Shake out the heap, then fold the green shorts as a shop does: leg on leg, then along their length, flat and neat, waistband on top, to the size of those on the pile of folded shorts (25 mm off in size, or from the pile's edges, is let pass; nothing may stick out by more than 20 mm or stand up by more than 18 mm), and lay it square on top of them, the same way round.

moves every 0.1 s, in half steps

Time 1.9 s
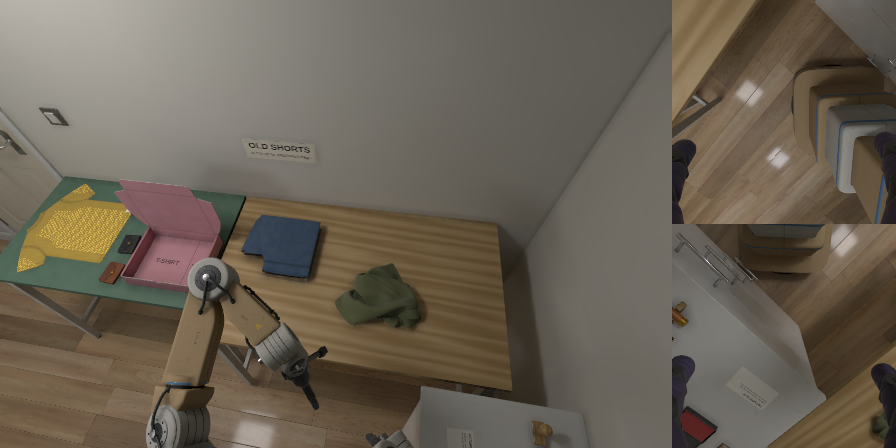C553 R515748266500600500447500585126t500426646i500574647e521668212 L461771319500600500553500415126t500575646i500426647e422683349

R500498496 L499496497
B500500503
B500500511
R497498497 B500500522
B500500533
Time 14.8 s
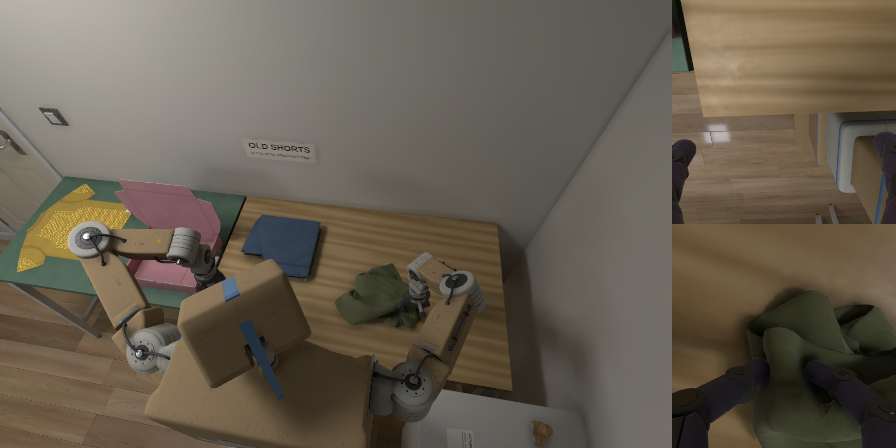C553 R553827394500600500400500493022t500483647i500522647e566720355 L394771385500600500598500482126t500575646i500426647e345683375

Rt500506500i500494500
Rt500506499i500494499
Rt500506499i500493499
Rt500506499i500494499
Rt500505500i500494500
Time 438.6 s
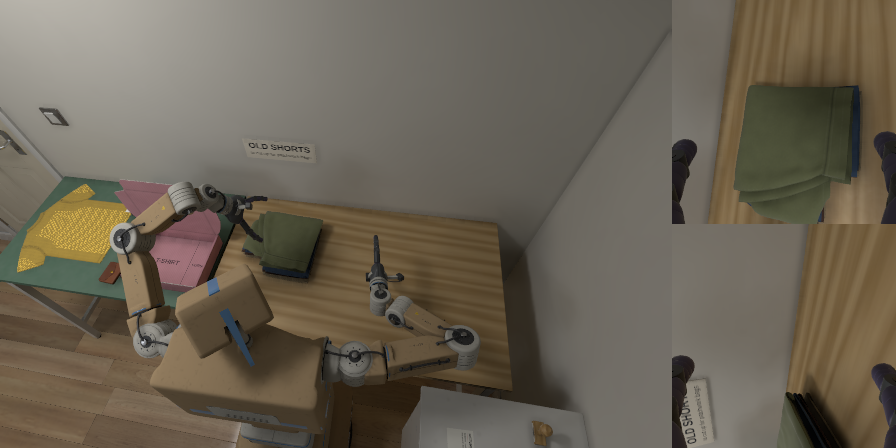C553 R520796433501534594499594466126t500425646i500574647e570760335 L421758450555580525492535407126t500575646i500426647e340720406

hold
hold
hold
R496498498
hold
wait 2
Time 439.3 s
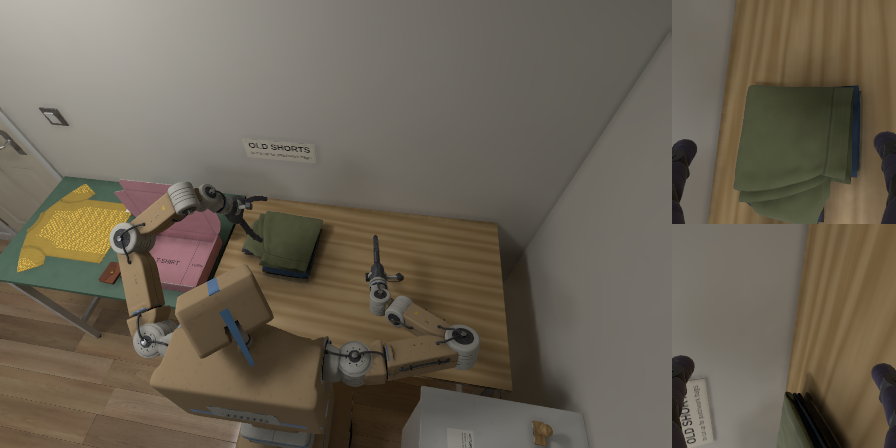C553 R520796433501534594499594466126t500425646i500574647e570760335 L421758450555580525492535407126t500575646i500426647e340720406

hold
hold
hold
hold
hold
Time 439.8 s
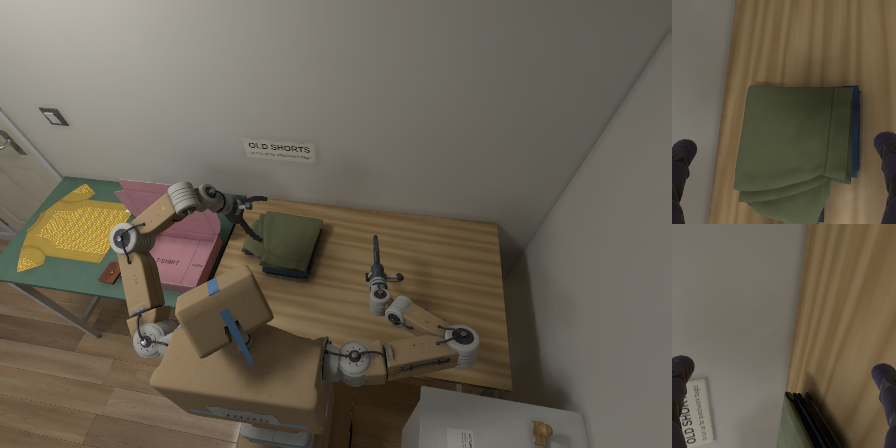C553 R520796433501534594499594466126t500425646i500574647e570760335 L421758450555580525492535407126t500575646i500426647e340720406

done
